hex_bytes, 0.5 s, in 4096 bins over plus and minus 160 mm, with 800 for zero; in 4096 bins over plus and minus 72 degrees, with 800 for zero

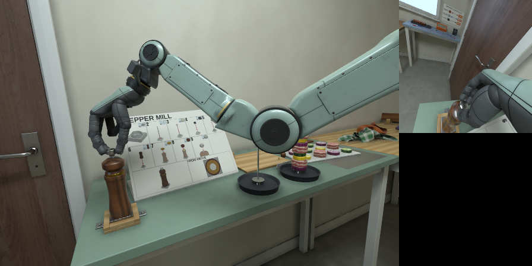R -237 118 486, -3 98 -21, -99 0 17, 20, tips 19 34 149, 31 73 150, 8 73 149, -13 52 67. Base. Camera 325, -1 19 98, 100 6 0

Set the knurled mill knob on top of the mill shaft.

800800800800800800BC48007B68027FF83D801801842801800800800800800800
